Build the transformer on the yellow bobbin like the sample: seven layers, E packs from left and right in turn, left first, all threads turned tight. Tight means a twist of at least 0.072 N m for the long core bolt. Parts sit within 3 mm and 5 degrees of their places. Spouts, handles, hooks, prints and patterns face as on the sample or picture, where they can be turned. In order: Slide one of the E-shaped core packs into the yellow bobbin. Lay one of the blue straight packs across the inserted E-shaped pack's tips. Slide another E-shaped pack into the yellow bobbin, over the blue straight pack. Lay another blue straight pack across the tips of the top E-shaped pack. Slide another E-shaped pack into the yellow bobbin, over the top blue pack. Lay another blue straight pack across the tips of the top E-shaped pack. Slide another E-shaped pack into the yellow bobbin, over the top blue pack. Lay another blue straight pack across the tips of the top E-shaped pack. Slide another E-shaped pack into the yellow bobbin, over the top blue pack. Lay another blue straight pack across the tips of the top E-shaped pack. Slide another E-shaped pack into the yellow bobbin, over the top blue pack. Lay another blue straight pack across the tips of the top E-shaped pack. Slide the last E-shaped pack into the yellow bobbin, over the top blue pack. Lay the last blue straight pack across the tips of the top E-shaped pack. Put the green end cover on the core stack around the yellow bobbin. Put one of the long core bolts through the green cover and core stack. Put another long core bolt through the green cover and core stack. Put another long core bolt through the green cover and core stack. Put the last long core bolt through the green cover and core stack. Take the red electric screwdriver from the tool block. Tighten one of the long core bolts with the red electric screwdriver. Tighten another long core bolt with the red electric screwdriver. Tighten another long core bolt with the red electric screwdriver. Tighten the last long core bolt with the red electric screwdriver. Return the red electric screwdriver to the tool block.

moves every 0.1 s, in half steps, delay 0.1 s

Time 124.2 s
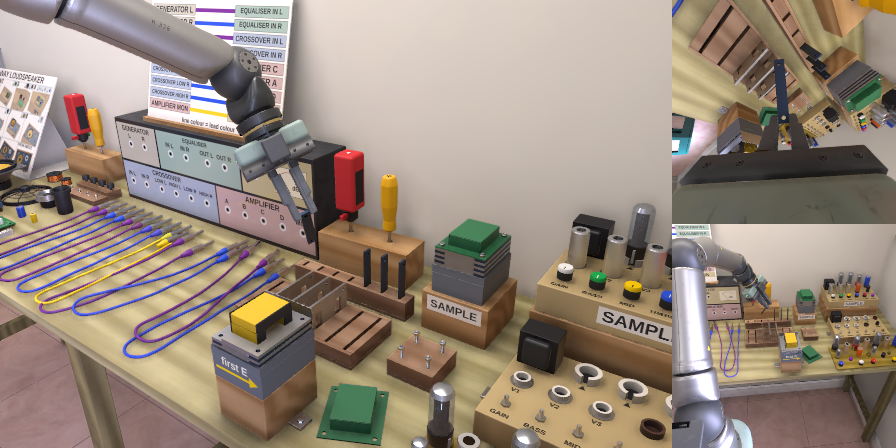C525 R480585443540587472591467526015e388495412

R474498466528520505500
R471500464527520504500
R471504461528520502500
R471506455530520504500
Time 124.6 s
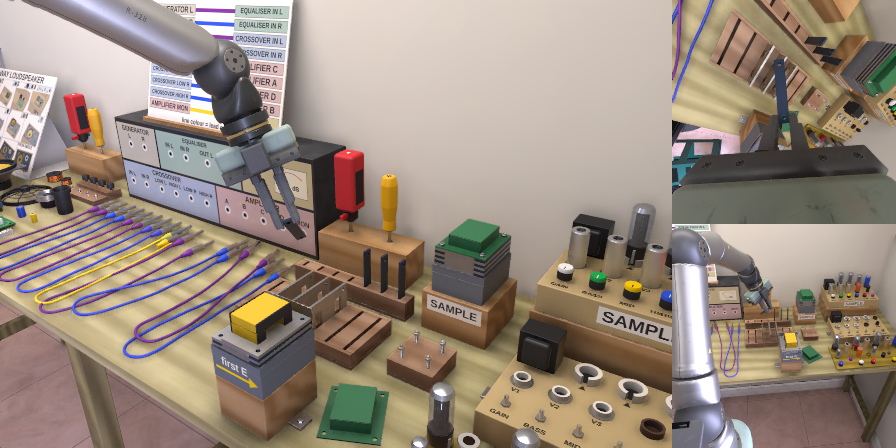C525 R473585436534593486594467504015e384487401

R469508448528522505500
R468512447528522505500
R467514445530520504500
R468514441530520504500
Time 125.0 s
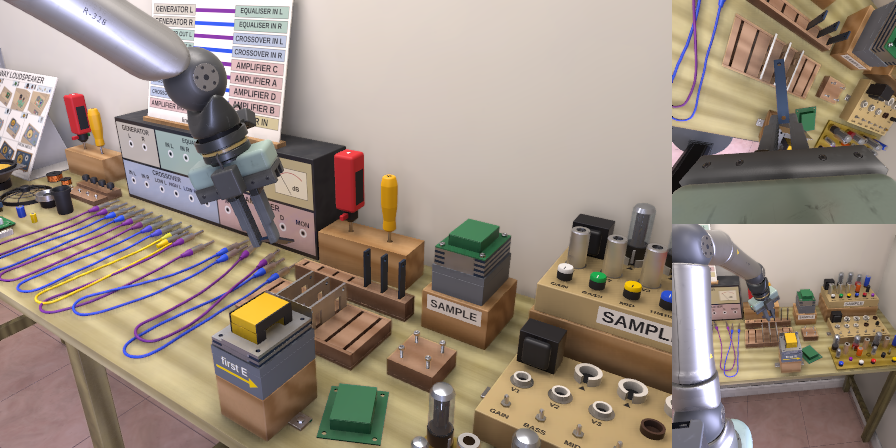C525 R466587424530595502594471481015e381480388

R468512441528520505500
R469512442528520505500
R468512444528520505500
R469512442528520505500
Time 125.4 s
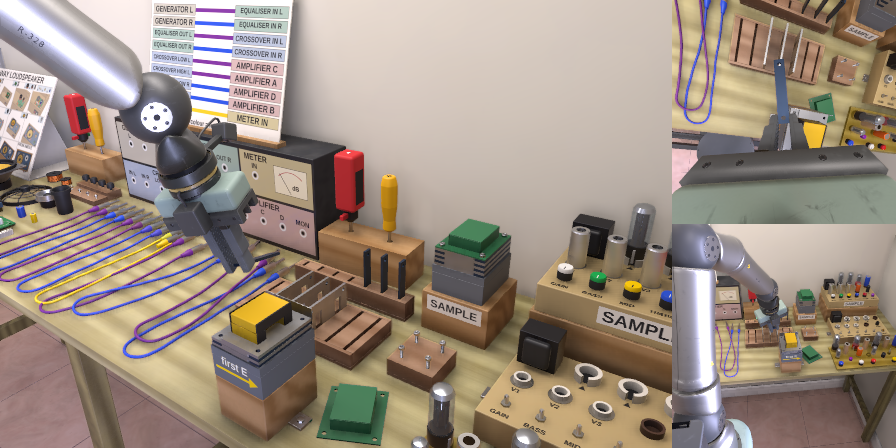C525 R460590413529594517591479464015e378477378

R471516441530520504500
R472522440530520504500
R479528444527518504500
R492540453521514504500
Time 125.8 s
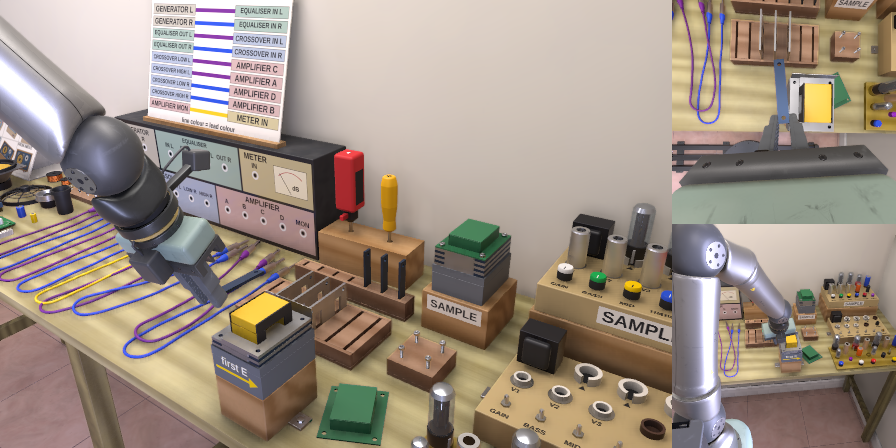C525 R453594399530589533584492446015e375475368

R502542466513510501500
R505534480506506500500
R503520491
R501508499
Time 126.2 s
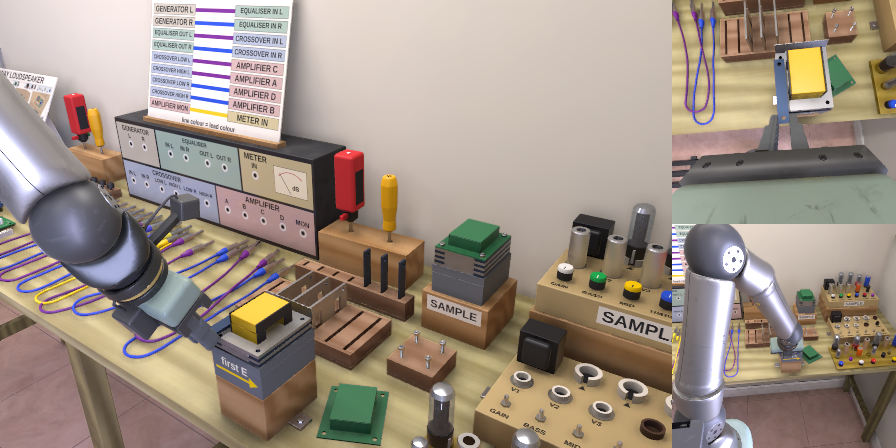C525 R452602391532586540579500439015e383477365

R500502500
hold
hold
hold
R500500500500500500510
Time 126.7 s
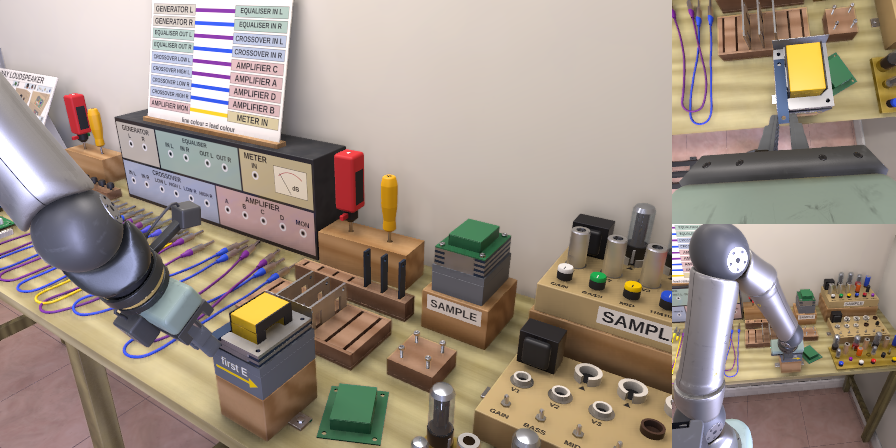C525 R453603391532586540579500439015e384477365

R500500500500500500508
hold
hold
R496500493
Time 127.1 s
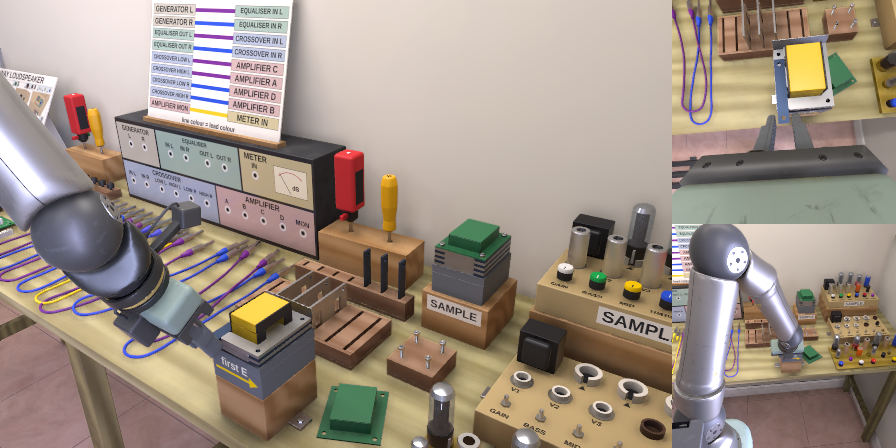C525 R453603391532586540579500439023e384477365

R487500482
R484500479501498501500
R488500486
R494500492
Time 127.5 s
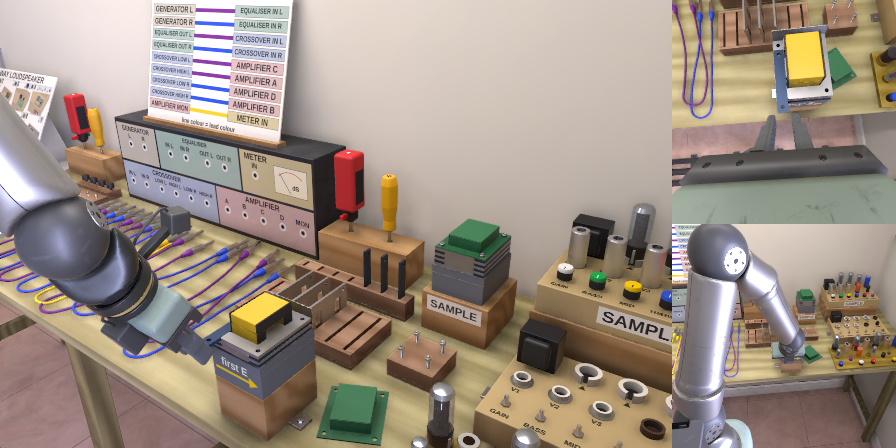C525 R450603388531586541580500440023e383477364

hold
R499500499
R500500500500500500477
hold
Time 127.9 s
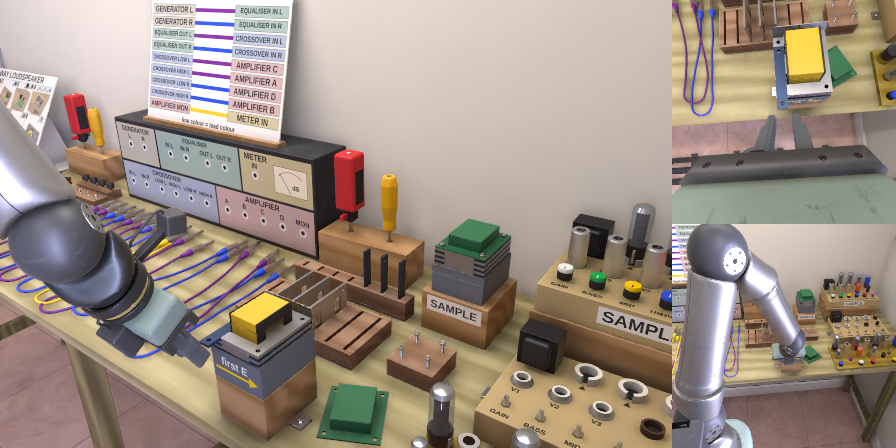C525 R450603387531586541580500440022e382477363

R500500500
hold
R501500501
R507500510
R513500518
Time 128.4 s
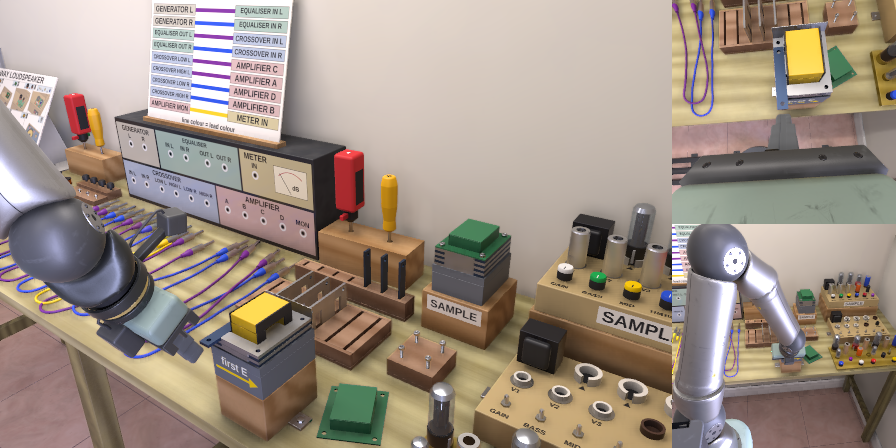C525 R450603387531586541580500440000e382477363

R514500520
R513500518
R510500515
R507500510
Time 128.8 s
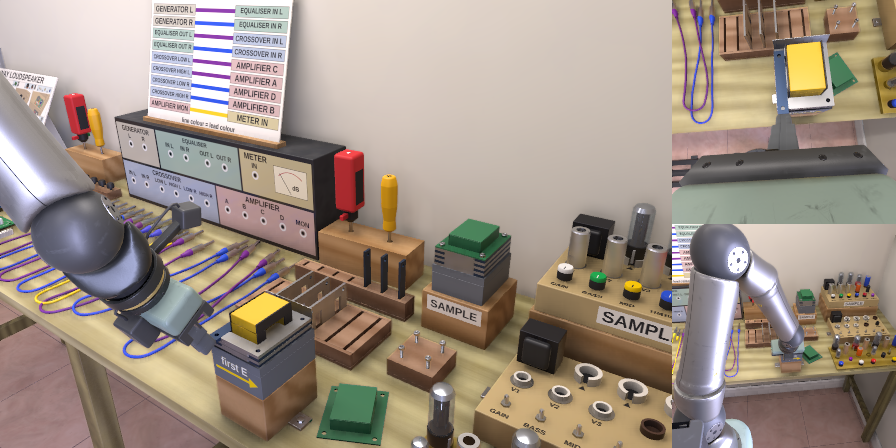C525 R453603391531586541580500440000e384477365

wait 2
R500500500
hold
R499496499
R490478496500492500500
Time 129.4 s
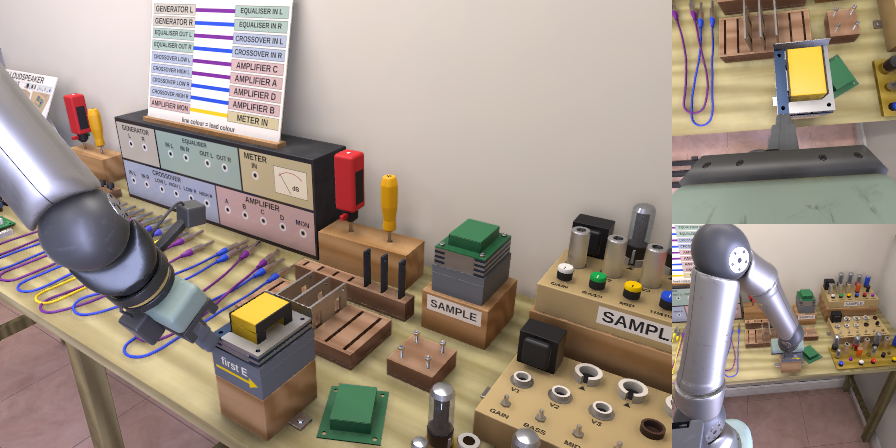C525 R453603392531586541580500440000e385478365

R482460496500482500500
R479458507500472500500
R482464521500466500540
R484468531500462500540
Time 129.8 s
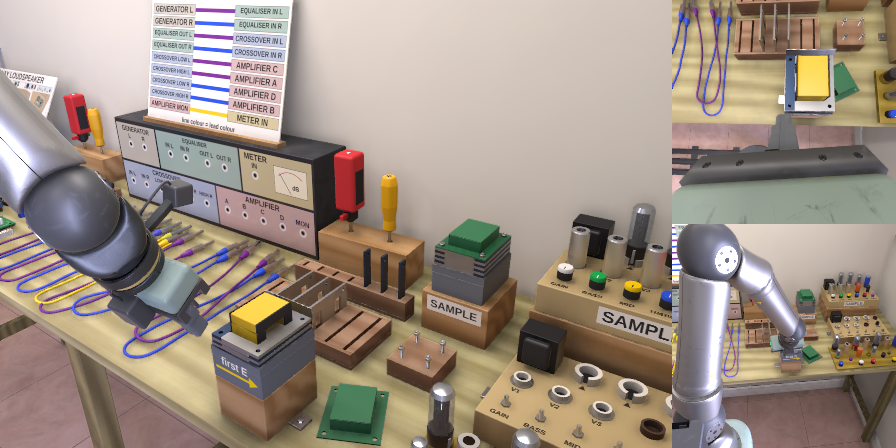C525 R450595393524586546588500453001e377475364

R485470533500462500540
R492476537500464500540
R502482544500464500540
R519492552500462500530
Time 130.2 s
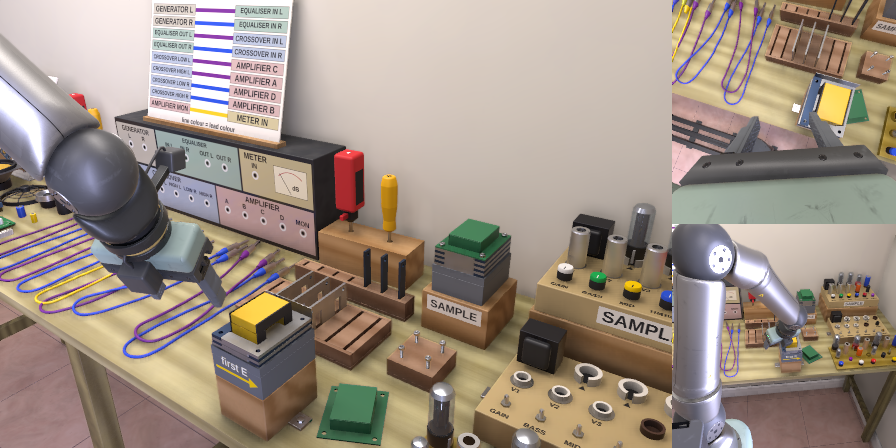C525 R447589401510586550598500480094e378476366

R532500559500462500500
R539504563500464500500
R541506562500464500500e564528534
R541506562500464500500
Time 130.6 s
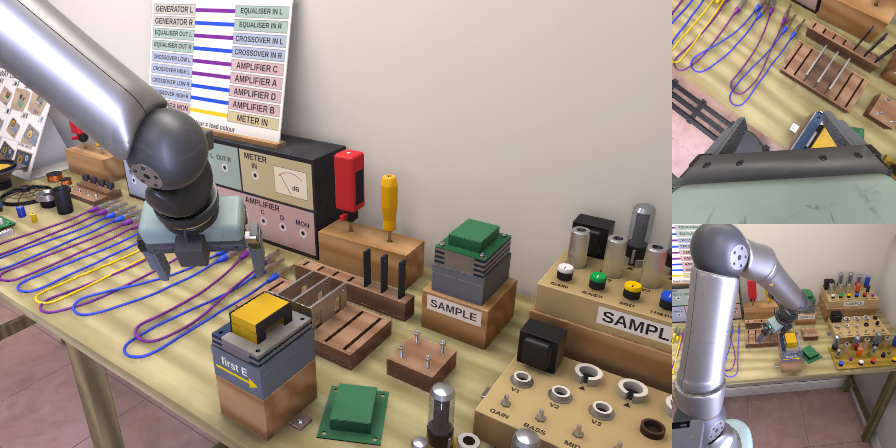C525 R455589414495586551600500509110e392481372

R542506563499464499500
R541506562500464500500
R538508562500464500500
R535516559501464499500
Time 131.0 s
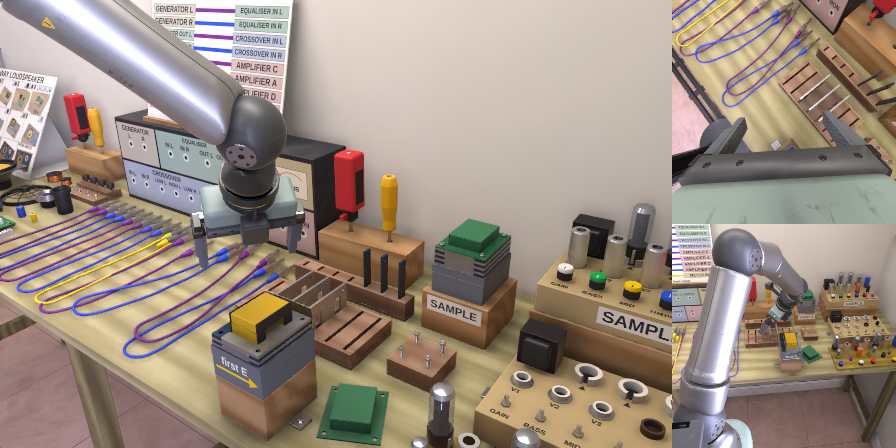C525 R464590428481586547593501538110e406490379

R531526558501464499500
R525542555500464500500
R518552553500464500500
R512558551500466500500
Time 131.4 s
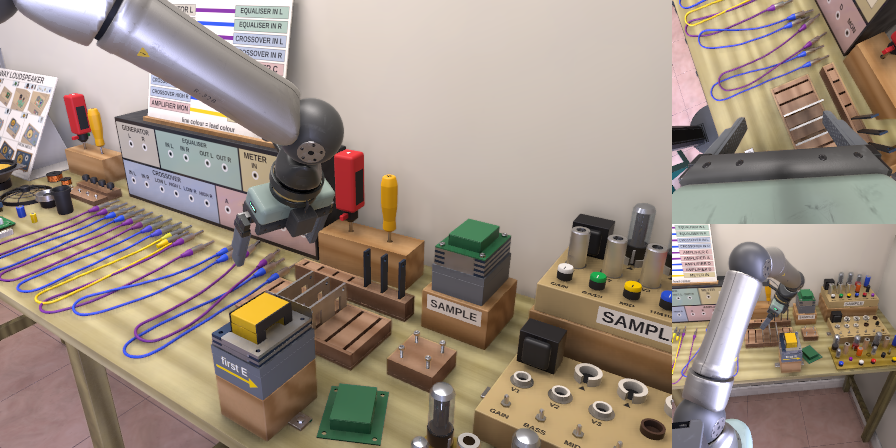C525 R470596439470586540580500560110e416499385

R509564548500466500500
R508562535501474499500
R506558523501484499500
R502550510
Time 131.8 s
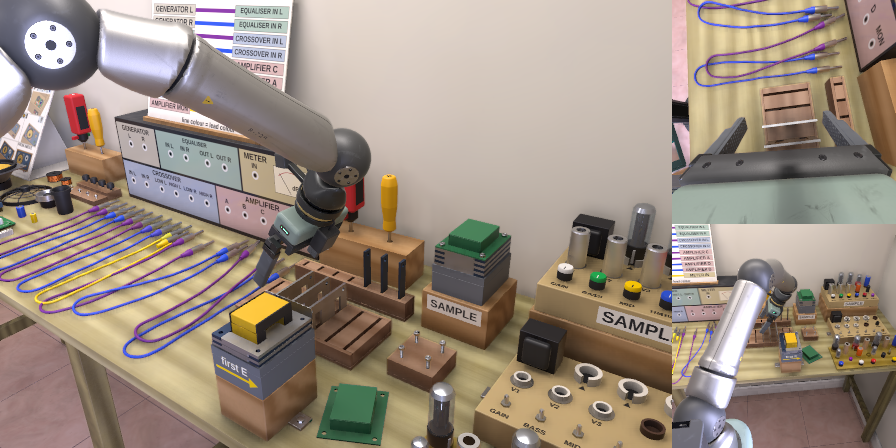C525 R472610449461586532563500578110e426515394

R499542504
R500522500
R501506499499500499500
hold
